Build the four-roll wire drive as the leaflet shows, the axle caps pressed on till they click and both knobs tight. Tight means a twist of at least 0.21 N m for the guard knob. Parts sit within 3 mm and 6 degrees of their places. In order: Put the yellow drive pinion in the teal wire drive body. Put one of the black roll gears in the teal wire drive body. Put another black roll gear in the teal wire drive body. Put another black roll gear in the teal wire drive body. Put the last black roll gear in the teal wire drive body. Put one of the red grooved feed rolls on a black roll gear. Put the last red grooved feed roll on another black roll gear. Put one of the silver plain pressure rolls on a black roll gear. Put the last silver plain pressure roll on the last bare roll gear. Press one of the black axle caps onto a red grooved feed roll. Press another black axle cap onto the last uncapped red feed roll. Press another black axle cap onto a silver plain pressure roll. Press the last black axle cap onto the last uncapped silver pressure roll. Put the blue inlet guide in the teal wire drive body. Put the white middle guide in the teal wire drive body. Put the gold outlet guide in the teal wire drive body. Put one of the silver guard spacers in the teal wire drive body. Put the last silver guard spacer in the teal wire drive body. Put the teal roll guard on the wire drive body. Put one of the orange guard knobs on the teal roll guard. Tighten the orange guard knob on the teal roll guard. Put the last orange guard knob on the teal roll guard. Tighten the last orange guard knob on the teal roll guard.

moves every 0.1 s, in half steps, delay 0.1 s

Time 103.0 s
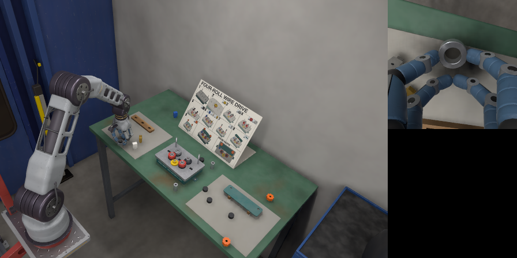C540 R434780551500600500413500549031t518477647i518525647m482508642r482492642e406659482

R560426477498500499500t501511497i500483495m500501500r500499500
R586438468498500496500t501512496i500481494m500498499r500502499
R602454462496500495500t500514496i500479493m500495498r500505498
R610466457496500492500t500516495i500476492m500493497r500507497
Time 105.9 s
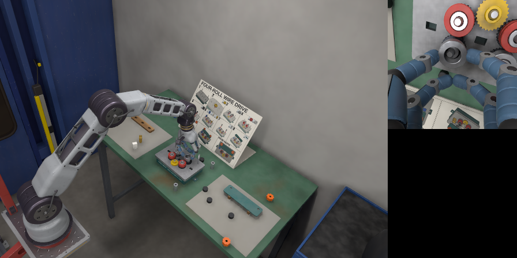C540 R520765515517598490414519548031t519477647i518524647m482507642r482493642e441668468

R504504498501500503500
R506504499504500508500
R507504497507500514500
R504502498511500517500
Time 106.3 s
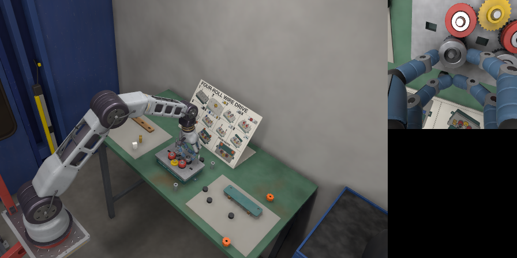C540 R521766515513599492414515548031t519478647i518524647m482507642r482493642e442669468

R504506498510500518500t500512496i501481494m500500501r500500501
R504506498509500515500i501481494
R503508499507500512500i501481494
R501508498i501482494m500499499r500501499
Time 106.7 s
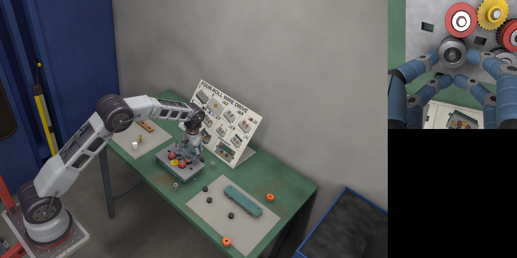C540 R521767515502600499413502549031t519477647i518524647m482508643r482492643e446672467

R500510500i501482494m500500499r500500499
R500510500t500511497i502483495m500501500r500499500
R500508500i502483494
Rt500512496i502481494m500499500r500501500
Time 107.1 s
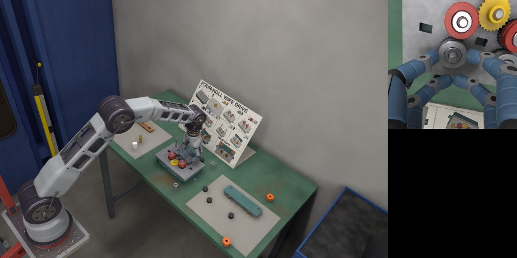C540 R522769514500600499413501549031t519477647i518524647m482508642r482492643e448673466

Ri502481494
Ri502482494
Ri502482494
Rt500506499i501490498
Rt500499500i500499500m500501500r500499500
Ri500501500
hold
Rt500499500i500501500m500502500r500498500
hold
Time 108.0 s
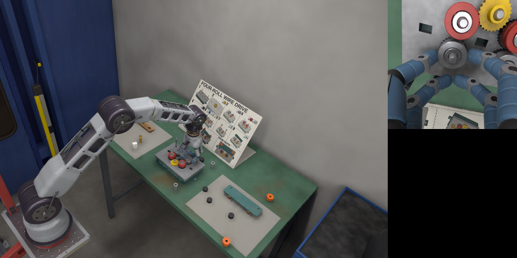C540 R522769514500600499413501549035t519475648i518526647m482509643r482492643e448673466

Rt500495500i500504500m500506501r500494501
Rt500494499i500507499m500514502r500486502
Rt500496499i500505499m500515503r500485503
Rt500500499i500502500m500513503r500487503
Rt500502500i500498500m500508502r500492502
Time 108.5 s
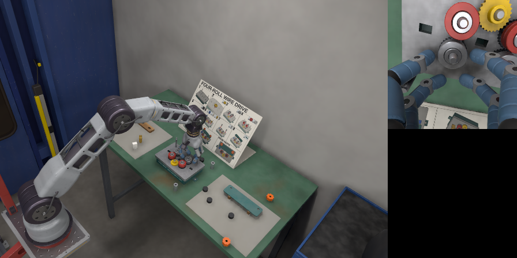C540 R522769514500600499413501549046t519470647i518531647m482520644r482481644e448673466

Ri500497500
Ri500497500
R500498500
Rm500501500r500499500
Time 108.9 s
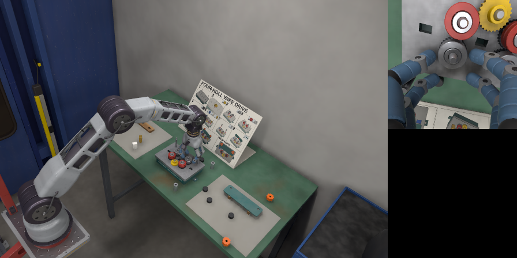C540 R522769514500600499413501549042t519472647i518529647m482527646r482473646e448673466

R500498500i500499500
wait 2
R500482500500502500500t500501500i500499500
R502462501
R504438505500504500500
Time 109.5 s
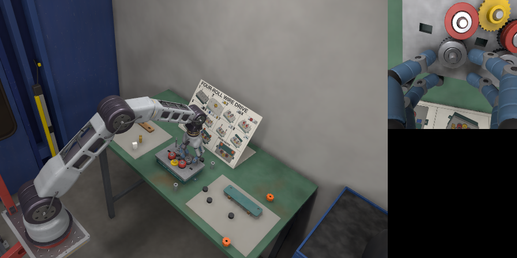C540 R522768514500600499413501549040t519472647i518528647m482528646r482472646e447673466

R512428510499506502500
R531434525500514500500
R554462542500522500500
R562512551502528501500
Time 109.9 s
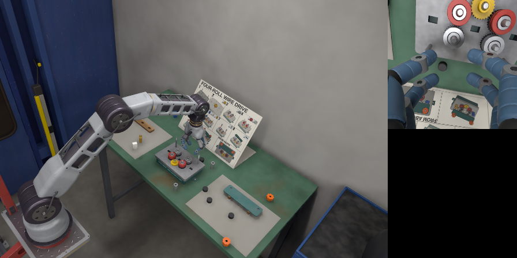C540 R525754517500600499416501554039t519473647i518528647m482528646r482472646e447673466

R562556551502528501500
R553586540500524500500
R538594530500516500500
R522578517501510498500
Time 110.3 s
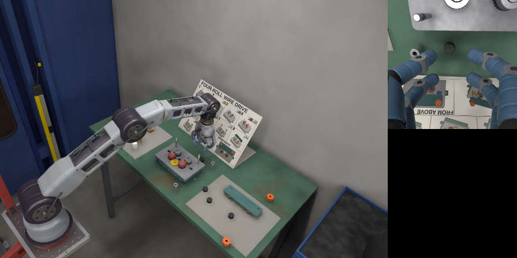C540 R537762526500600500427500569039t519473647i518528647m482528646r482472646e459692474

R511562509501506498500
R505540503
R502530501
R500514500
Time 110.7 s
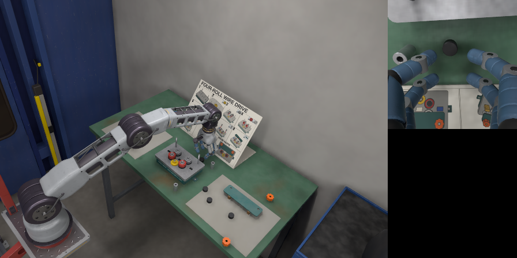C540 R540776529500600500431500572039t519473647i518528647m482528646r482472646e462700477

hold
hold
R504508498t500502500i500498500m500499500r500501500
R507516497
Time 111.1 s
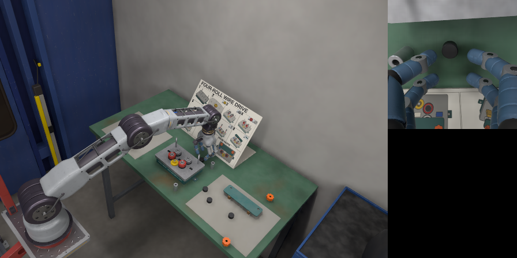C540 R540777529500600500431500572039t519473647i518528647m482528646r482472646e462701477

R504524498t500506498i500492498m500493498r500507498
R500522500t500501500i500499500m500499500r500501500
R500520500t500501500i500498500m500499500r500501500
R500514500t500498501i500502501m500501501r500499501
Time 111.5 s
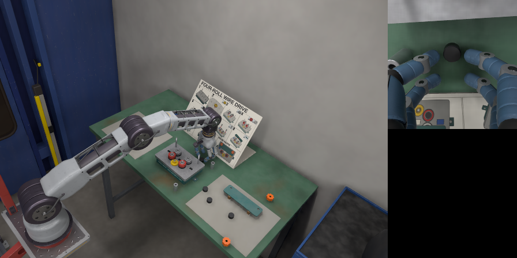C540 R541781528500600500431500572030t519477646i518523646m482524645r482476645e463702477

R500508500
hold
hold
hold
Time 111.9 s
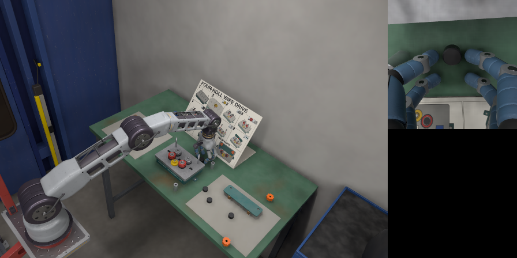C540 R541783528500600500431500572033t519475647i518524647m482525646r482475646e463703477

Rt500504500i500496500m500497500r500503500
Rt500505500i500495500m500496500r500504500
Rt500505500i500495500m500496500r500504500
Rt500505500i500495500m500496500r500504500
Rt500505500i500495500m500496500r500504500
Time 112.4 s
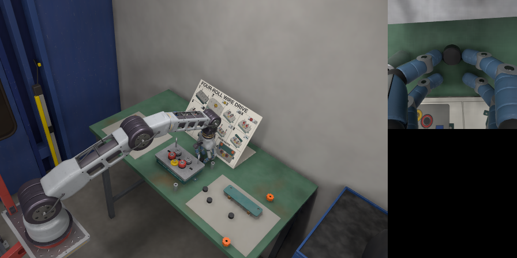C540 R541783528500600500431500572024t519480647i518520647m482521646r482479646e463703477

Rt500501500i500499500m500496500r500504500
Rm500496500r500504500
Rm500496500r500504500
Rm500496500r500504500
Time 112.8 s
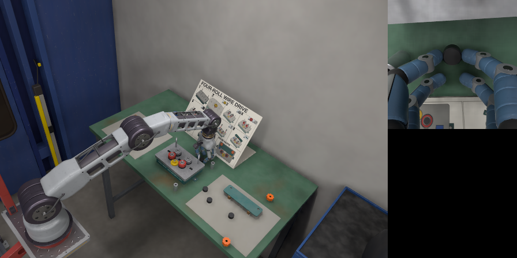C540 R541783528500600500431500572023t519481647i518520647m482517646r482483646e463703477

Rm500496500r500504500
Rm500496500r500504500
Rt500501499i500498499m500498500r500502500
Rt500507497i500490496m500493497r500507497
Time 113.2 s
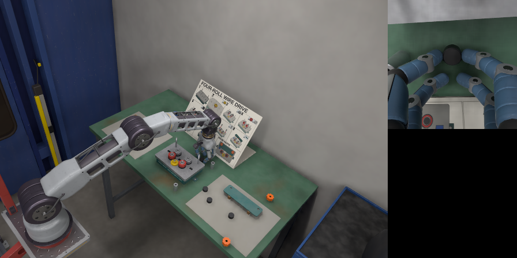C540 R541783528500600500431500572023t519481647i518520647m482513646r482487646e463703477

Rt500513495i500482493m500486493r500514493
Rt500516494i500477491m500482491r500518491
hold
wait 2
R500482500
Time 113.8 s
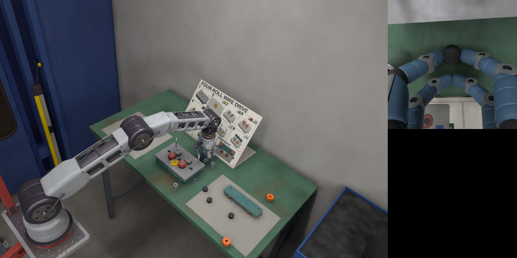C540 R541783528500600500431500572019t519483646i518518646m482506643r482494643e463703477

R498462499500498500500
R486434496500490500500
R470420495500480500500
R443418489500460500500
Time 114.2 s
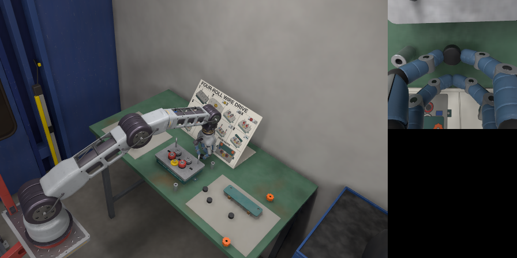C540 R539774528500600500428500569019t519483646i518517646m482506643r482494643e462699476

R422434484499442502500
R412450481500430500500
R414468482500424500500
R412478481500424500500
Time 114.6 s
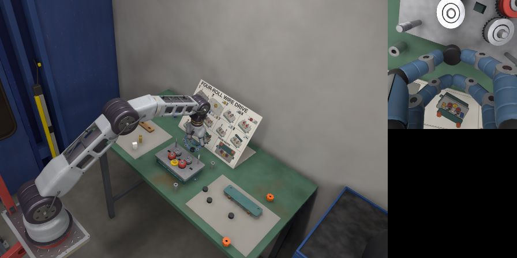C540 R523762525500600500406500533019t519483646i518517646m482506643r482494643e450679472

R414482482499426502500
R414486482499430502500
R420492483500438500500
R435500486500456500500
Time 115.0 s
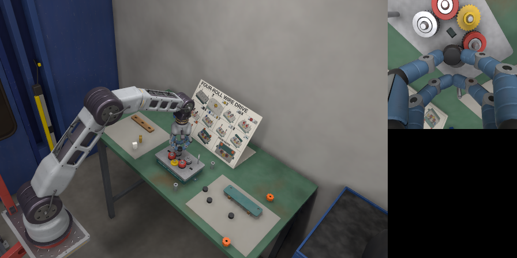C540 R505759521500600500402500482019t519483646i518517646m482506643r482494643e438665467

R456508490500474500500
R479514496499488502500
R491512499
R499510502
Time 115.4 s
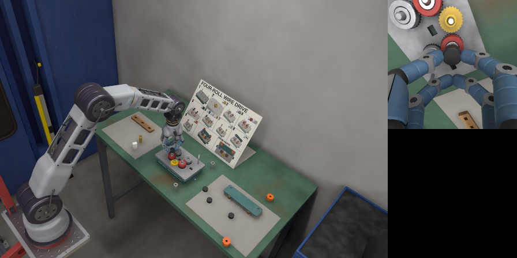C540 R497760520500600500406500465019t519483646i518517646m482506643r482494643e431659464

R500502500500500500500
R500500500
hold
Rt500518492i500474488m500484491r500516491
R500504500t500528486i500462478m500472482r500528482
R500508500t500531483i500458473m500468477r500532477
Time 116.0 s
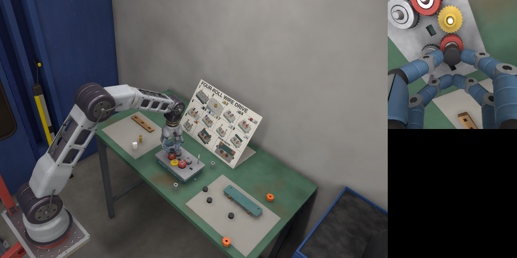C540 R497761520500600500406500465019t519483646i518517646m482505643r482495643e431660465

R500510500t500531483i500457473m500468477r500532477
R500510500
R501512498
R501512498
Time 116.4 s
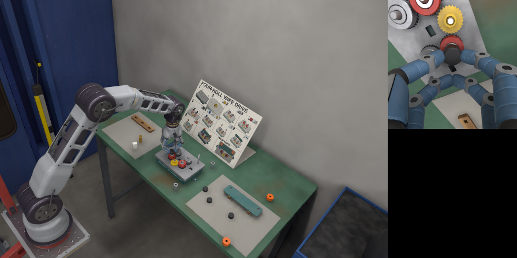C540 R497763520500600500406500465018t519484646i518517646m482505642r482495643e432660465

R500510500
R500510500
R500512500
R500512500
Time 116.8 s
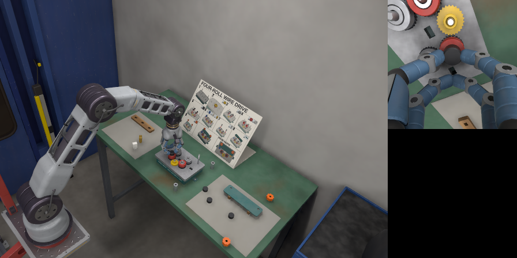C540 R497765520500600500406500465018t519484646i518517646m482505642r482495643e433661466

R498514499
R498516499
R498520499
R498520499
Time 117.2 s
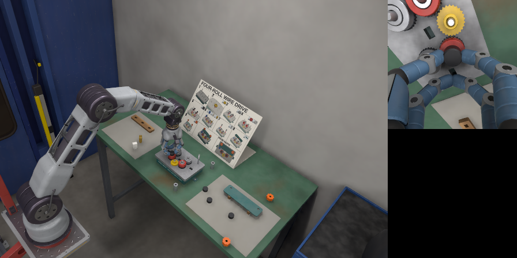C540 R497766520500600500406500465017t519484645i518517646m482505642r482495643e433661466

R500500500500500500500
hold
hold
hold
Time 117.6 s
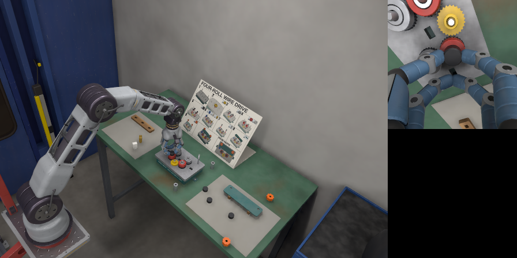C540 R498766520501600499406500465017t519484645i518517646m482505642r482495643e433661466

hold
hold
R500500500
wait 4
Rt500516493i500475489m500482490r500518490
R498502499t500501500i500499500m500501500r500499500
Rt500499500i500500501m500502500r500498500
Ri500501500m500502500r500498500
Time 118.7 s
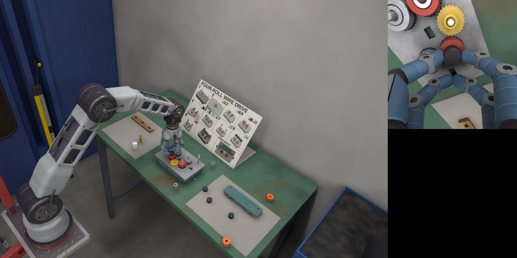C540 R497765520501600500406500465020t519482646i518518646m482506643r482494643e433661466

R500504500t500500499m500501500r500499500
Ri500501500m500501500r500499500
Rt500497500i500504500m500503500r500497500
Rt500497500
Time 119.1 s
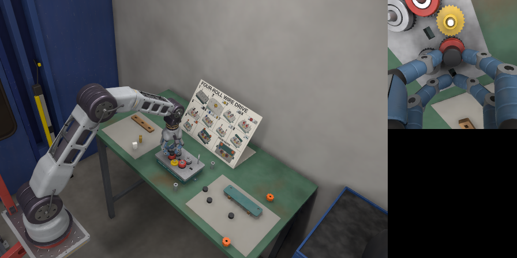C540 R497766520500600499406500465023t519481646i518520647m482508643r482492643e433661466

Rt500497500
Ri500500499m500506501r500494501
Rt500500501i500499500m500509503r500491503
Rm500509503r500491503
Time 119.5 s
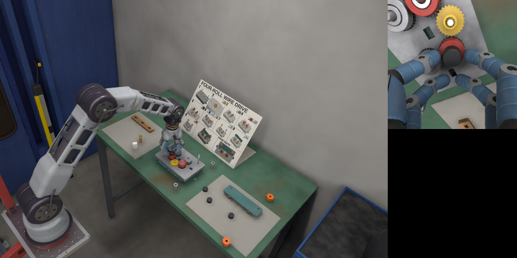C540 R497766520500600500406500465029t519478646i518523646m482512644r482488644e433661466

R500498500m500507502r500493502
Rm500504501r500496501
R500498500
Rr500498500
Rm500501500r500499500
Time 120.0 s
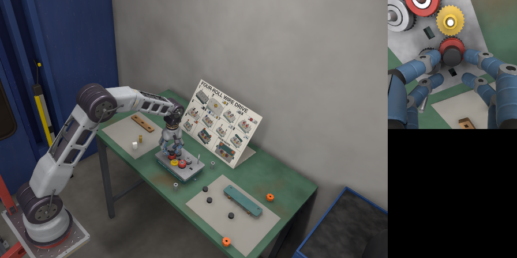C540 R497766520500600500406500465028t519478647i518522647m482521646r482479646e433661466

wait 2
R503482495500502500500t500496500i500503500m500504500r500496500
R510464488500510500500t500494500i500505500m500506500r500494500
R531454468500526500500i500505500
R552462446499546502500
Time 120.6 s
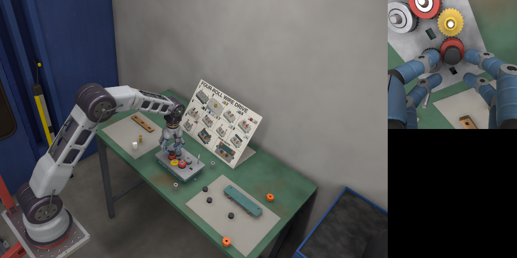C540 R498762519501600500405500468033t519475647i518524647m482524646r482476646e432660464

R568478430500562500500
R571498425500572500500
R570512426500578500500
R567518431500580500500
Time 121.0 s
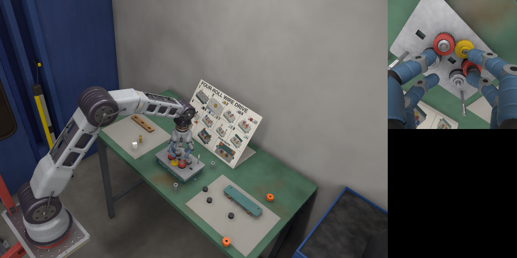C540 R510757506500600500400500508039t519472647i518527647m482527646r482473646e437660458

R563522434500578500500
R563522434500578500500
R563524434500578500500
R562528435500578500500
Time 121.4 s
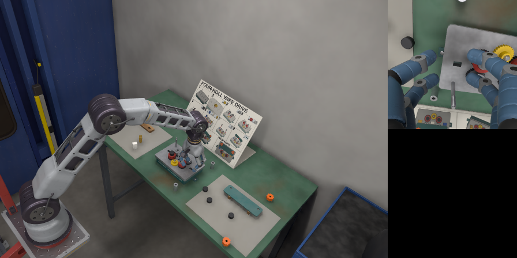C540 R523761491500600500420500560039t519472647i518527647m482527646r482473646e445664453

R563528434498578499500
R565528430497580501500
R570532426500578500500
R571534425500572500500
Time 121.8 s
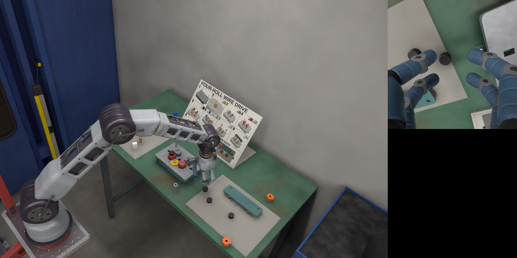C540 R536767477500600500465500594039t519472647i518527647m482527646r482473646e454670448

R559534436500556500500
R543534452500540500500
R527528470498524499500
R515524484498512499500
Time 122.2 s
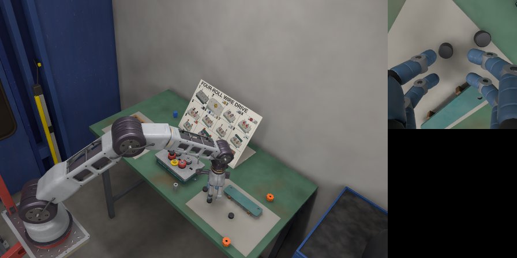C540 R548774464499600500506500600039t519472647i518527647m482527646r482473646e463678443

R506512494
hold
hold
hold
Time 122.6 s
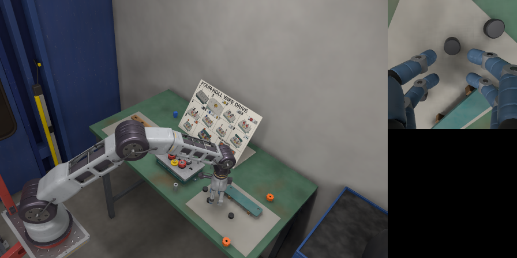C540 R550777462500600500511500599039t519472647i518527647m482527646r482473646e465680442

R494508501t500503500i500497500m500497500r500503500
R492516502t500504499i500495499m500495499r500505499
R493524500t500501500i500499500m500499500r500501500
R497524501t500502500i500498500m500498500r500502500
R500520500t500506499i500491498m500492498r500508498
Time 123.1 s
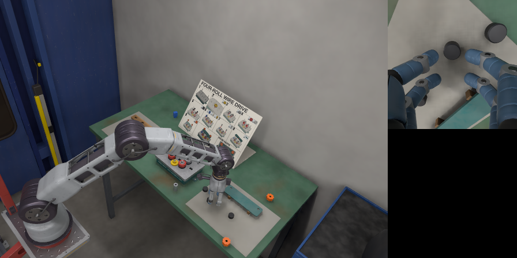C540 R549780462500600500511500599033t519475646i518524646m482524646r482476646e465680442

R500514500t500501500i500500501m500500501r500500501
R500508500i500502501r500499501
Rt500497501i500505501m500504501
hold
